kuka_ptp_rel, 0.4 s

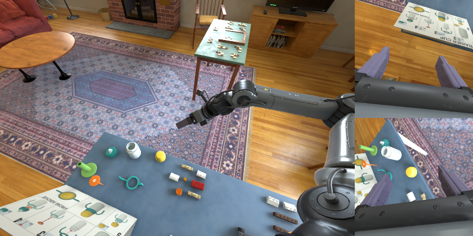R joints 33 83 -42 118 -44 -3 -62, 492 -331 254, 51 41 -75, 12 -90 -41, 94. L joints 146 -13 130 91 66 46 -37, 524 377 514, 14 -3 -99, -83 -55 -10, 94. Torso joints 535. Head -40 54. Camera 216 -47 819, 45 -38 -81, -64 -77 0

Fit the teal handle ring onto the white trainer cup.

R: PTP_REL {A1 8.29, A2 -16.42, A3 -15.35, A4 -3.49, A5 7.44, A6 -15.24, A7 -8.87}
